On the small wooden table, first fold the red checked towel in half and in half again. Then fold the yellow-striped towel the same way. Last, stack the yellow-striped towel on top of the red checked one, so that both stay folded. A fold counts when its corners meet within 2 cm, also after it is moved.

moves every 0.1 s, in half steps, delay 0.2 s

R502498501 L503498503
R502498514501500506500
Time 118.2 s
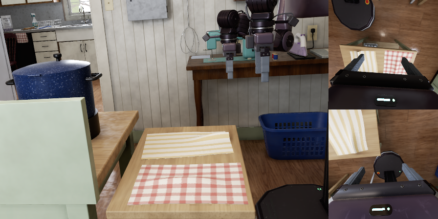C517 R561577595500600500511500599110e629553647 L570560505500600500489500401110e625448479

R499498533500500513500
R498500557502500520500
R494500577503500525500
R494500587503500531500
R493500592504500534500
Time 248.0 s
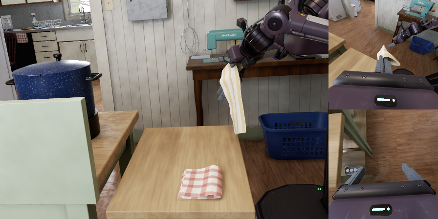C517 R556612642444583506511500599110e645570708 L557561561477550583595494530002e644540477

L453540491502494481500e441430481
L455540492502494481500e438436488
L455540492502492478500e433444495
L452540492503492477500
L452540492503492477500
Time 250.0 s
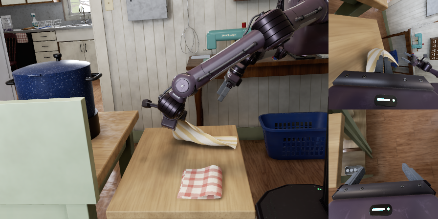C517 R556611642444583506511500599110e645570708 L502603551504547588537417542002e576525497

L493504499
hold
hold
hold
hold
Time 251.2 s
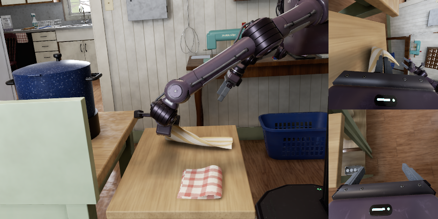C517 R556611642444583506511500599110e645570708 L496607548502549587521415547002e570531506

L480528471484484487500
L478530473481494492500
L480528474480500497500
L483524476480502499500e486540563
L491520480484502500500e500536538
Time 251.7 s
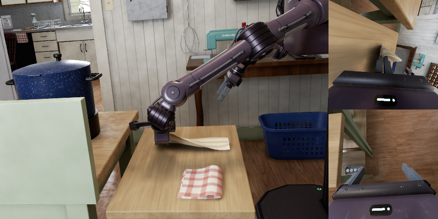C517 R556611642444583506511500599110e645570708 L490615540495560580502420560002e567535513

L499514489490500500500e506526512
L504504495494500501500e504512501
L506498499e502506501
Le500504503
hold
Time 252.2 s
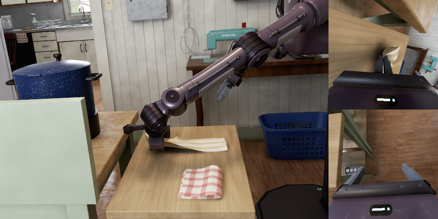C517 R556611642444583506511500599110e645570708 L487620535497570572502428570002e566542521

hold
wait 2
L503494503
hold
hold
L506496502
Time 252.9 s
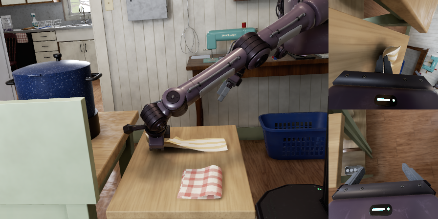C517 R556611642444583506511500599110e645570708 L486620535497570572502428570002e566542521

hold
L505494504500500500528e499510514
L503492505e497520533
L502490510e493508528
L502490510500498500500e492478501
L506490502500498503500e493462474
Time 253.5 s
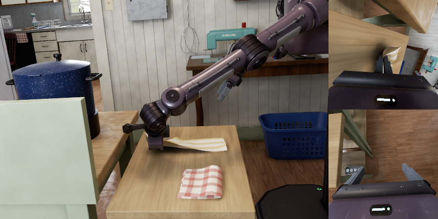C517 R556611642444583506511500599110e645570708 L486619535497570572502428570002e566545525

L510494490499496504500
L512494479499494507500
L512494469499492507500
L513488462500490510500
L517476460500490510500
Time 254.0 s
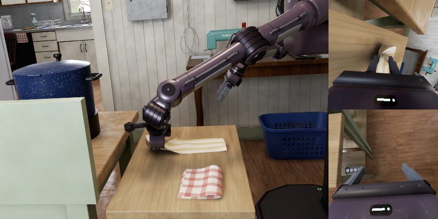C517 R556611642444583506511500599110e645570708 L486618534492569572502428570030e565537518

L519464467499490507500
L521462483499488502500
L529456495498488496540
L542444498498486493540
L558444501496482492540
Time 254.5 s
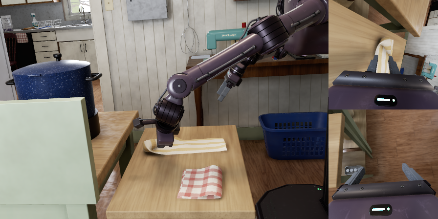C517 R556611642444583506511500599110e645570708 L490612525480569570500429570030e575528499

L573456508496478492540
L567472513495474491540
L546488513495470491540
L530498514494470488539
L528504513494468488500
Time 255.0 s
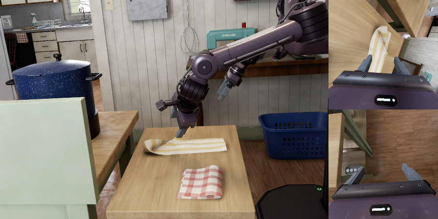C517 R557611642444583506511500599110e645570708 L505600525472573562480432571072e597521480

L533504513494468488500
L544508515494468488500
L550508517494466488500
L553510520494466488500
L553510520493468489500
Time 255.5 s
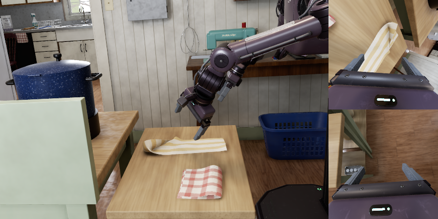C517 R556612642444583506511500599110e646570708 L514602528464580548452440564110e608519475

L552510518493468489500
L552512518494468488500
L552512518494468488500
L552512518494466488500
L552512518493466487500
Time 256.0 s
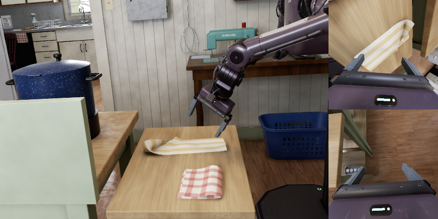C517 R556611642444583506511500599110e645570708 L528605533461587531428450548110e614517473

L546510516493468487500
L538508513494468488500
L531506509493466489500
L524506509492466488500e453510514
Re503502497 L527514511495472493500e464506512
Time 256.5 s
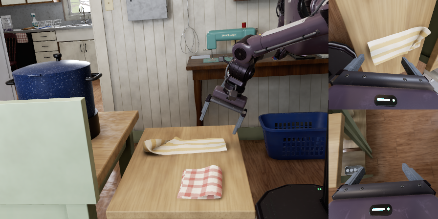C517 R556612642444583506511500599110e645570708 L541608537464592514411462525110e612518474

L536530513498480506500
L539546516501490518500
L529562515501496524500
L514562508501498524500
L502548501501500521500
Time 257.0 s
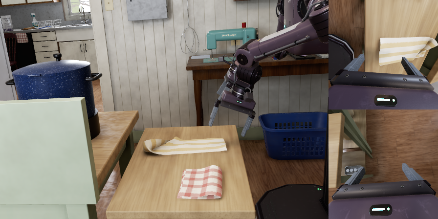C517 R556612642444583506511500599110e646570708 L549615540461592503408461505110e608521475

L498528499500502516500
L498512499
L500502500
L502498501500500500500
hold
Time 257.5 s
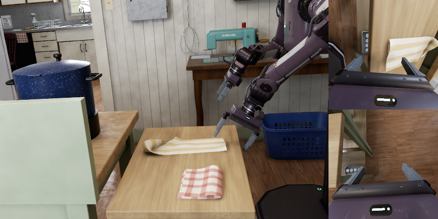C517 R556611642444583506511500599110e646570708 L550626541447585503415447505110e610524475

hold
L497510500500500497500
L496524499499500494500
L497528500
L502526501
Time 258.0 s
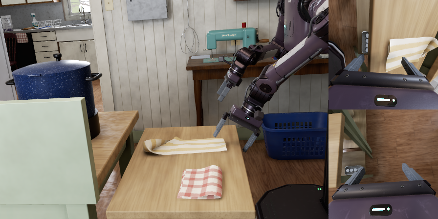C517 R556611642444583506511500599110e646570708 L550627541448586503415448505110e609525476

L503520500
L503514503
L508512499501502511500
L515514494503502525500
L523516488502502530500
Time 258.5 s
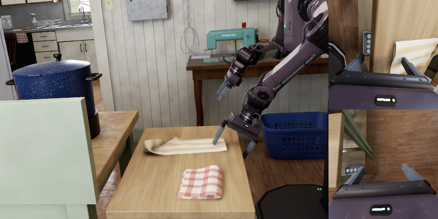C517 R556611642444583506511500599110e646570708 L549634541450586503414450505110e606528477

L527516483501502531500
L532514479502504530500
L540512478501504524500
L543508478500502516500
L545504479498502506500
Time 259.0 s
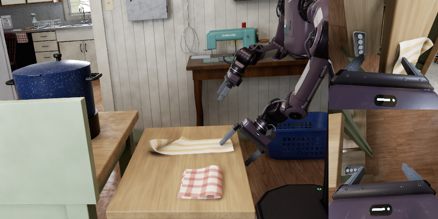C517 R556612642444583506511500599110e646570708 L554637538428570506431428505110e607535478

L542502483497502500500
L537502486
L526500490501500498480
L508492496
L493484499498500499460
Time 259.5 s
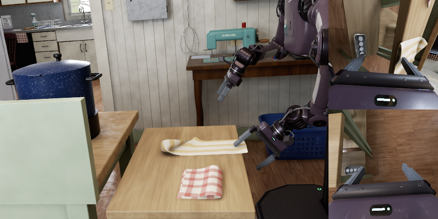C517 R556612642444583506511500599110e646570708 L564637533423564508437423507110e610538478

L486480502
L488482503500500500460
L488482503500500500460
L486480502500500500460
L486480502500500500460
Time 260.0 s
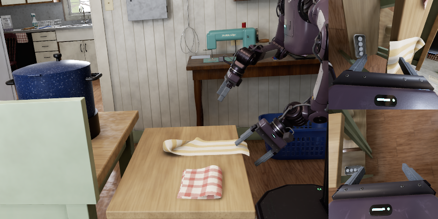C517 R556612642444583506511500599110e646571708 L562634533424564508436423507086e612534477

L488480503500500500460
L490482502500500500472
L493482502500500500471
L496486502
L490486502
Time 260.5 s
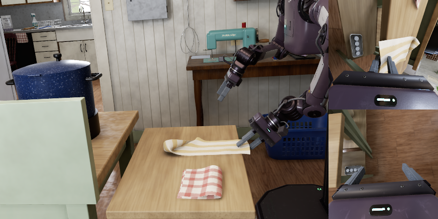C517 R556611642444583506511500599110e646570708 L558628533423564508437423506017e613530475

L489488501
L500500500
L500498500
L503496500
hold
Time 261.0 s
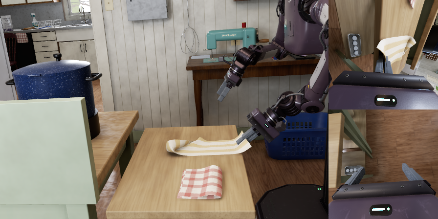C517 R556612642444583506511500599110e646571708 L557625533423564508437423507003e615527474

L502498501
hold
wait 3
L503502500
hold
hold
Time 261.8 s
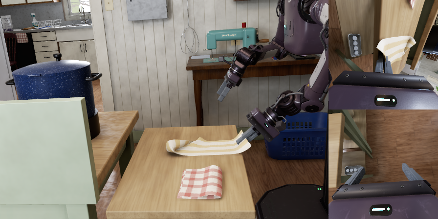C517 R556611642444583506511500599110e646570708 L557625533424564508436423506003e615527474

hold
L495482503500500497500
L486462504499500494500
L475442506498500493500
L471430507499502492500
L465424508499502492500
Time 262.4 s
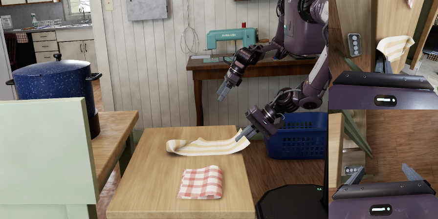C517 R556612642444583506511500599110e646570708 L555621533425566508435425506003e617523473

L463422508500502490500
L460424509499502489500
L462430506499500489500
L461430504499500489500
L459428506497500488500
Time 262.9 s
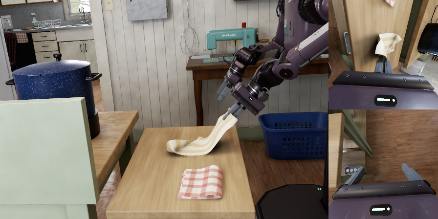C517 R556611642444583506511500599110e646570708 L545601536431572508429430508003e629511471

L458426505497500488500
L456426503499500489500
L455428505499498489500
L454428507497498488500
L451428507496500489500
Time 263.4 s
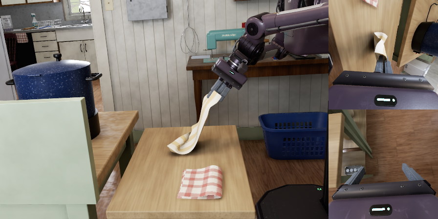C517 R556612642444583506511500599110e646570708 L532581537438578507422437509003e621514472

L448430507498500490500
Re500502500 L447432509499500489500e422490530
L447432509499500489500e424474537
Re504504495 L444438509497500488500e432450537
L440448508497500488500e441432542
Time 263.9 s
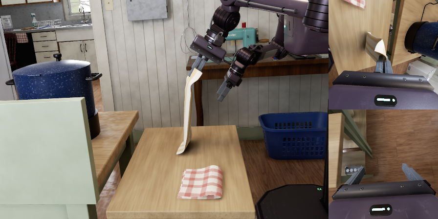C517 R556612642444583506511500599110e646570708 L518561538446584506416446509003e600514478

L431454509497500488500e440430552
L424464511498500486500e440430562
L420478510497500485500e437434575
L418488509497500485500e440438588
L428494509498500486500e447450588
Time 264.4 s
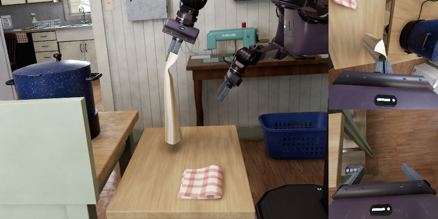C517 R557611642444583506511500599110e646571708 L500548541458591505410458510003e583497491

L441494507499500489500e455466585
L459496503498500493500e465480569
L475496503498498496500e476488552
L489496501e487494533
L497498500
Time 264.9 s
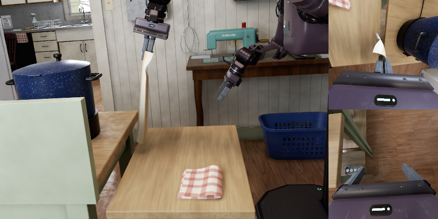C517 R556612642444583506511500599110e646570708 L481547543470595503405470511003e570485513

hold
hold
hold
hold
hold
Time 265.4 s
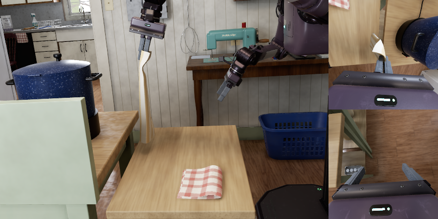C517 R556611642444583506511500599110e646571708 L479546543471596502405471510003e569484516

hold
hold
hold
hold
hold
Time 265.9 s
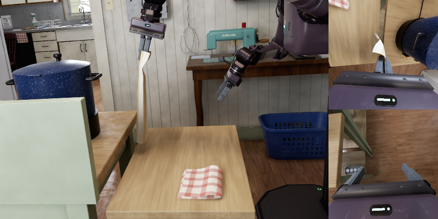C517 R556611642444583506511500599110e646571708 L479547543471596502405471510003e569484516

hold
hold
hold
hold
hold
